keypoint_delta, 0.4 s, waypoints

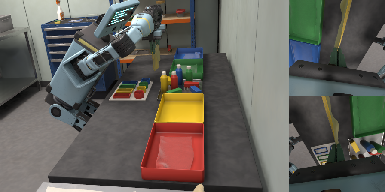R 15 438 1684, 0 100 0, 98 0 -17, 3. L 51 439 1883, 1 100 1, -98 1 17, 2. Base. Camera 618, -3 39 92, 100 8 0

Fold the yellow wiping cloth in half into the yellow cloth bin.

R504497498498501500507500499 L504498498503500500494500502 B500500500
